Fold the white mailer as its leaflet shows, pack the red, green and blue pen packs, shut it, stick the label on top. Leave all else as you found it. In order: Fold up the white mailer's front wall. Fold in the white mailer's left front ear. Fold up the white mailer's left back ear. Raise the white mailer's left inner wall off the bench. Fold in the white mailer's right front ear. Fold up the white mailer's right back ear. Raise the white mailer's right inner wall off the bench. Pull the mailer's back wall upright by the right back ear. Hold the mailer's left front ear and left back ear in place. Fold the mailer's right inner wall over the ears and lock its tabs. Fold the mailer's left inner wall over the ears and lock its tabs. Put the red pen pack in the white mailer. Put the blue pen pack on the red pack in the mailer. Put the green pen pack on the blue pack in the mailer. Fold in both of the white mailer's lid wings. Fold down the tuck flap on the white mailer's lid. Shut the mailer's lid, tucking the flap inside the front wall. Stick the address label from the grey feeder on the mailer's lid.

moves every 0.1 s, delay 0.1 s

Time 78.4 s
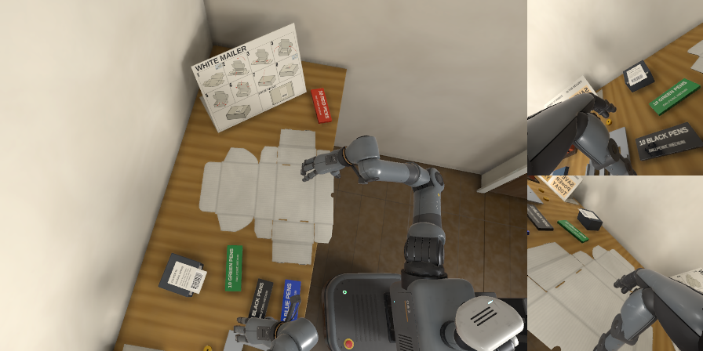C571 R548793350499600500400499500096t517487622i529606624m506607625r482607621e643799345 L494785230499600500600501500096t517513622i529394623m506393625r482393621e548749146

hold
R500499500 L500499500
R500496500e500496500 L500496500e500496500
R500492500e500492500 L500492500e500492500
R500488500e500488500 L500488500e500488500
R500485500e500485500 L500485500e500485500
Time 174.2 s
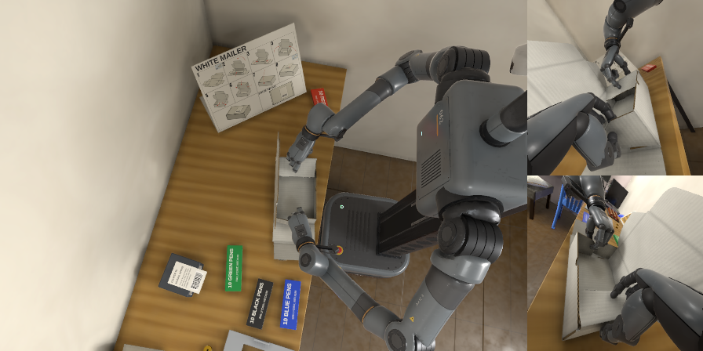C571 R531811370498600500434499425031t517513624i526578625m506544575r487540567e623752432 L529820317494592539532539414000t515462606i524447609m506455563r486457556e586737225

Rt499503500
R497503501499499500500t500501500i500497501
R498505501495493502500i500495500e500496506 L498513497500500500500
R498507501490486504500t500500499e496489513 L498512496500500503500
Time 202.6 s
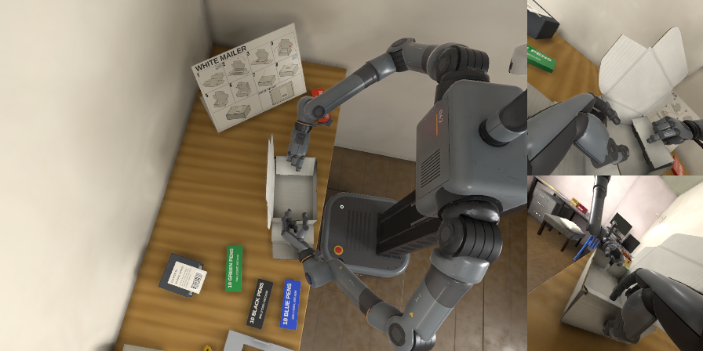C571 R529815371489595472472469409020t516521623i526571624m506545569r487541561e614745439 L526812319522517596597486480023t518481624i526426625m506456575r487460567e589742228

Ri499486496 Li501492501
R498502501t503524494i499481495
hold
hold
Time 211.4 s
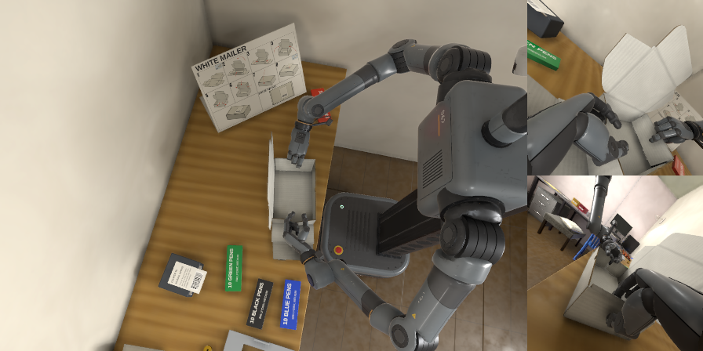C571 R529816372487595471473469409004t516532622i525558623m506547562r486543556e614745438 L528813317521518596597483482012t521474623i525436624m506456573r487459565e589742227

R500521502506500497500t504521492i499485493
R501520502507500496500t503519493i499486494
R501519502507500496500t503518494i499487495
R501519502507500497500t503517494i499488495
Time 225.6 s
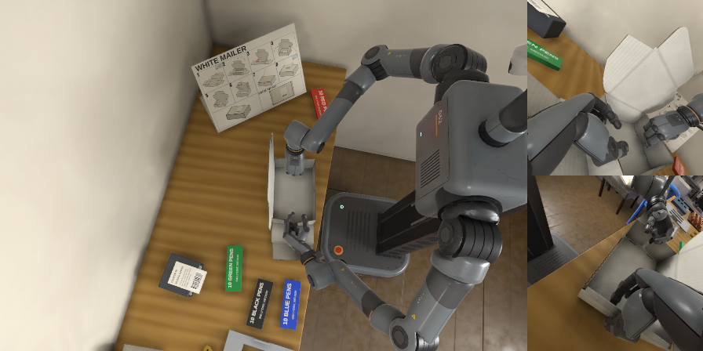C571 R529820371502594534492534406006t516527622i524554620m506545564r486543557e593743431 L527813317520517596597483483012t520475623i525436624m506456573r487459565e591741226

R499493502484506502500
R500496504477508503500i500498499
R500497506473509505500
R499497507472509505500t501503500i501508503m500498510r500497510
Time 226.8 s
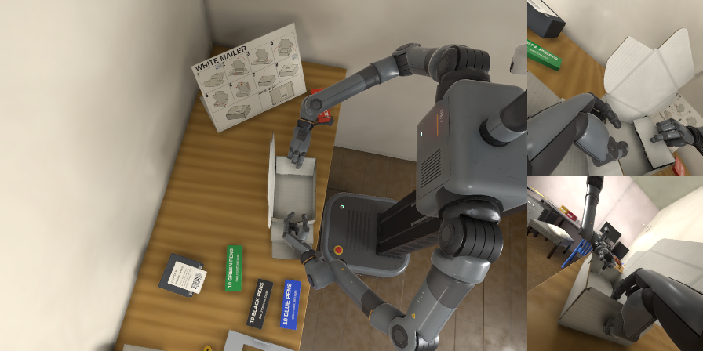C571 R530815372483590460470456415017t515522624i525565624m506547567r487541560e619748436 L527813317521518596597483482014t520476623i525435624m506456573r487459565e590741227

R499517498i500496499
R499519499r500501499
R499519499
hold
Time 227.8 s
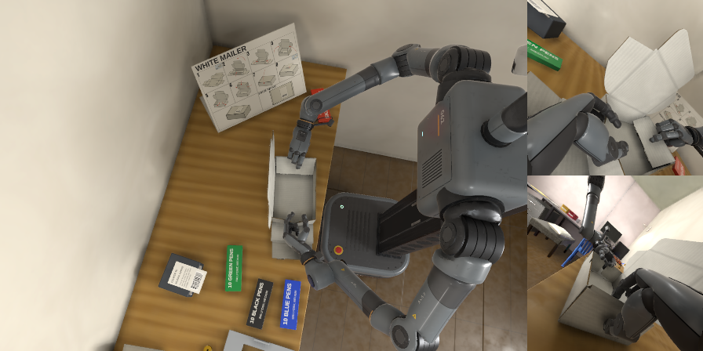C571 R529816372482590461471457415017t516523623i525564624m506548565r487542558e618748436 L528813317520517596597483483014t520475623i525434624m506456573r487459565e590741227

hold
Rt502514498i500492498
Rt502519496i499488496
R500522500501500497500i499488496m500498500r500500499
R500521499504500497500
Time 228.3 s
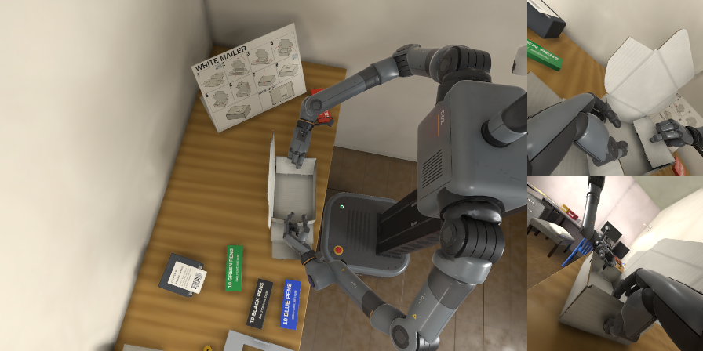C571 R529816372482590461471457414016t516523623i525563624m506548565r487542558e618748436 L528813317520517596597483483014t520475623i525434624m506456573r487459565e590741227

R500521499505500497500
R501520500505500498500r500501499
R501519500505500498500m500498500
R501519500505500498500
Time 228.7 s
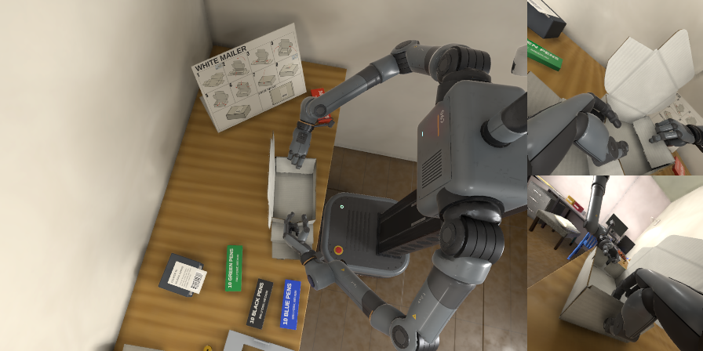C571 R529816372482594470470466411013t516525623i525561623m506548564r486543557e617746438 L528813317520517596597483483014t520475623i525434624m506456573r487459565e590741227

Rm500498500
R502518501
Rm500497500
hold
R502518501499500498500t502521494i499489496
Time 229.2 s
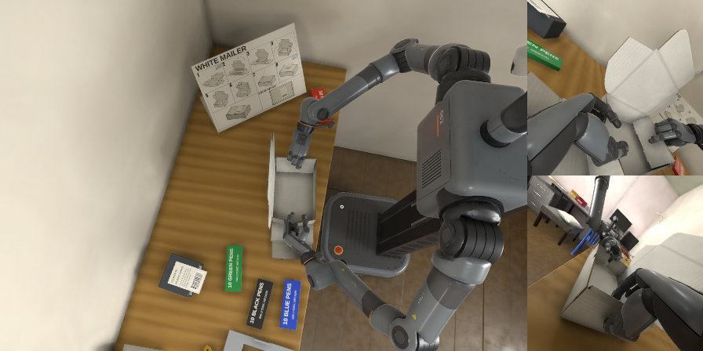C571 R529816371483595475470470409012t517525623i525559623m506548563r486543556e617745439 L527813317520517596597483483014t520475623i525434624m506456573r487459565e590741227

R502518502500500498500t503533488i498478489m500497501r500499501
R502518503500500498500t505539484i498473485
R502519503500500498500t505540483i498474485m500498500
R502519504500500498500t505540483
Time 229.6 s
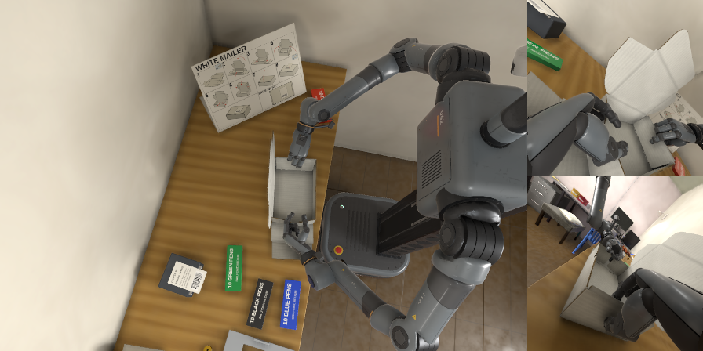C571 R529816371483596477470473408007t517526623i524552621m506548564r487542557e616745439 L527813316520517596597483483014t520475623i525434624m506456573r487459565e590741227

R502519505500500498500r500501499
R502520506500500498500
R502520506500501498500
R502520507500500498500
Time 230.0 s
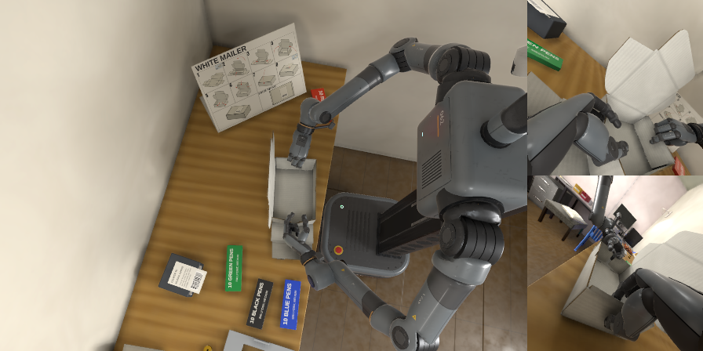C571 R529816372483597481470476407006t517528623i524552621m506548564r486543556e616745439 L527813316520517596597483483014t520475623i525434624m506456573r487459565e590741227

hold
hold
hold
R501516505496500496500t504532487i499484491
R500512503494500495500t503526491i499489495
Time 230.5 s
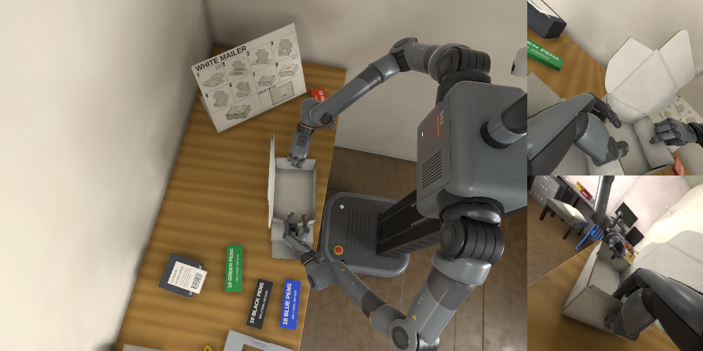C571 R529816372483597482471478407005t517528623i524552621m506548564r486543556e616744440 L527813316520517596597483483014t520475623i525434624m506456573r487459565e590741227

R499508501493500495500t502523493i499493496
R498504500493500495500t502520494i499495497
R498504500491502498500t503518495i500496498
R499504500489505501500t503516496i500497499
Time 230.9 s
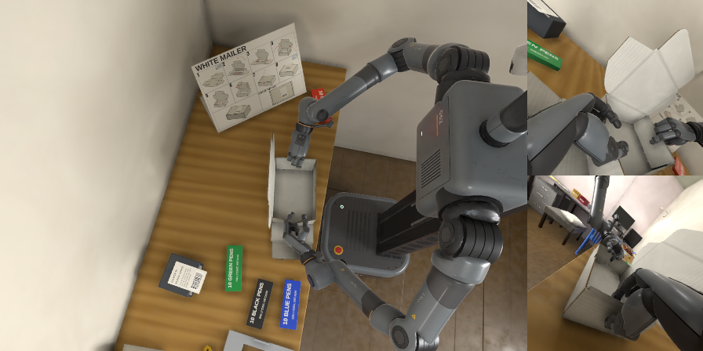C571 R529816372488597477470474408007t516528623i524554622m506548563r486543556e615745439 L527813317520517596597483483013t520475623i525435624m506456573r487459565e590741227

R500504500488506503500t503516496i500497499
R500504499488506504500t503515497i500497499
R500504498488506504500t503514497
R500504497489505503500
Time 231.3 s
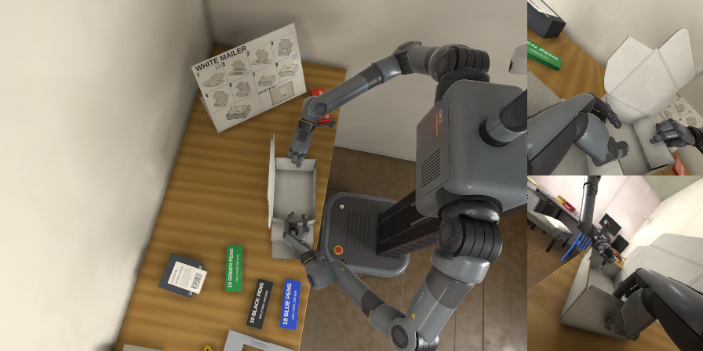C571 R529816372481591464464459416008t515527623i524555622m506547564r486543556e621747437 L527813317521518596597483482013t520475623i525435624m506456573r487459565e590741227

R499506496493503502500t503513497i500497498e506507492
R498508494t504512497
R498510494498500499500
R498513494t503512497i500499499
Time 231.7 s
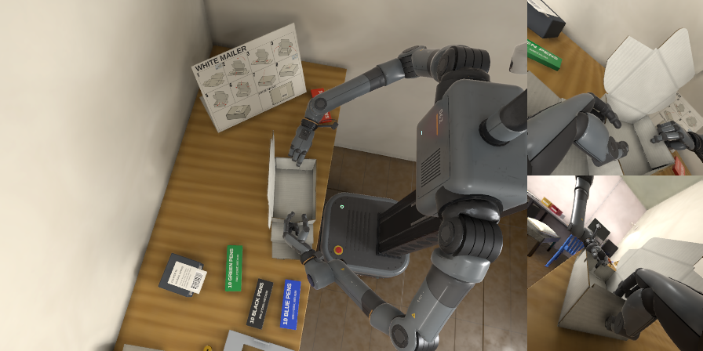C571 R530816373475587457462450422007t515528623i524555622m506546564r486543556e624750435 L527813317521518596597483482014t520475623i525435624m506456573r487459565e590741227

R498515494t502509498i500502500
R498517494t502507499i500504501m500498501r500499502
R498517494m500497502r500499503
Ri500501501m500497503r500499503
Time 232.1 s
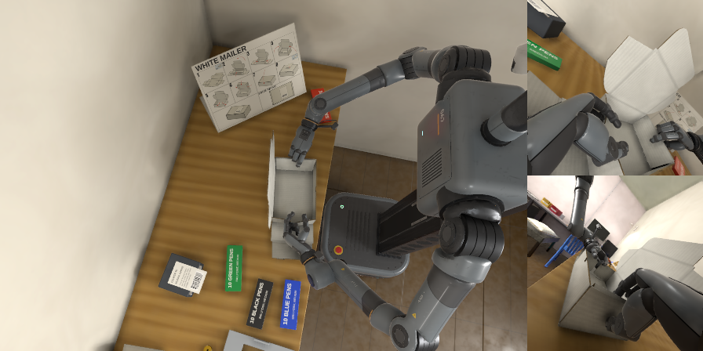C571 R530816372475586456463450422009t514528623i525559623m506547565r486543557e624750434 L528813317521518596597483482014t520475623i525434624m506456573r487459565e590741227

Rr500499502
Rm500498502
Rt503505500
Rr500500501
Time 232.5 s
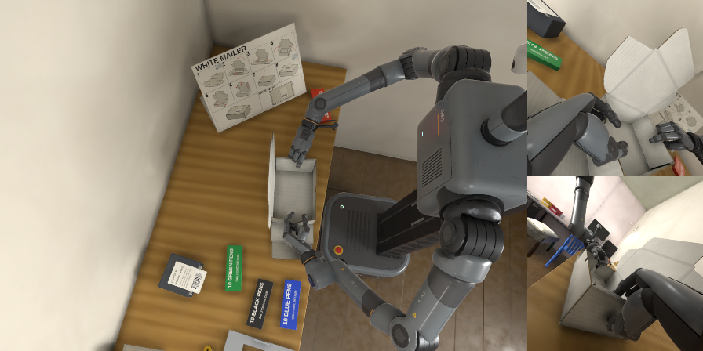C571 R530817373475586456463450422007t514529622i525560624m506546567r487542560e624750434 L528813317521518596597483482014t520475623i525434624m506456573r487459565e590741227

hold
Rm500499501
Rm500499502r500500501
R498516494m500498503r500499502
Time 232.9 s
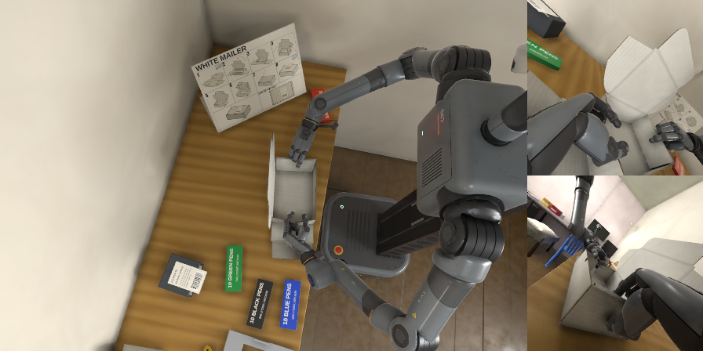C571 R530817373474586456463449422007t514529622i525560624m506545567r487542561e624750434 L528813317521518596597483482014t520475623i525434624m506456573r487459565e590741227

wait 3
Rm500499503
hold
R498517493r500500501
hold
hold
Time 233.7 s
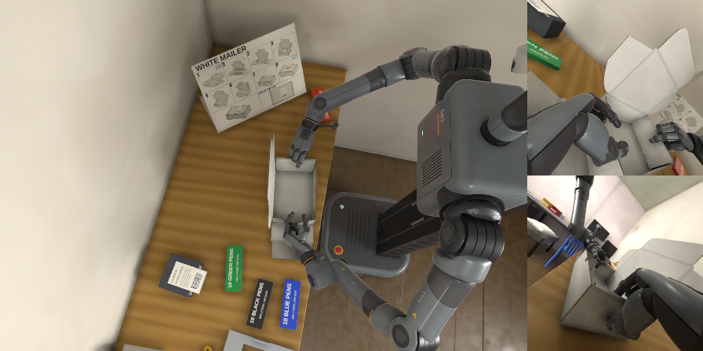C571 R530817373474586456463449422006t514530622i525561624m506545569r487541563e625750434 L528813317521518596597482483014t520475623i525434624m506456573r487459565e590741227

R498516494502500497500
R498516494504500497500
R498515495505499497500
R499515495505499497500
